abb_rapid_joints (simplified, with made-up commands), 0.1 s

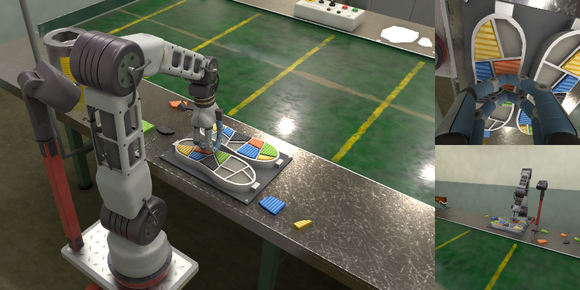R joints -8 -7 130 -9 57 1, 648 12 53, 2 -12 -99, 98 19 -1, 0, tips 18 -7 143, 18 5 143, -18 6 144, -18 -5 144. Torso joints 204. Camera -170 -614 879, 63 46 -62, 60 -80 2
MoveAbsJ [-7.6,-6.7,129.8,-8.5,57.1,1.5], v10, fine, tool0;
g_MoveTo 0.0;
Set_thumb [18.2,-6.8,143.2];
Set_index [18.4,4.7,143.2];
Set_middle [-18.4,6.0,144.0];
Set_ring [-18.4,-5.5,144.2];
Set_torso [204.3];

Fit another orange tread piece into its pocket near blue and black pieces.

MoveAbsJ [-3.7,-8.5,129.5,-8.8,58.4,-4.4], v200, fine, tool0;
g_MoveTo 24.3;
Set_thumb [18.1,-22.4,146.3];
Set_index [18.4,21.7,146.2];
Set_middle [-18.4,22.2,146.0];
Set_ring [-18.4,-21.6,146.2];
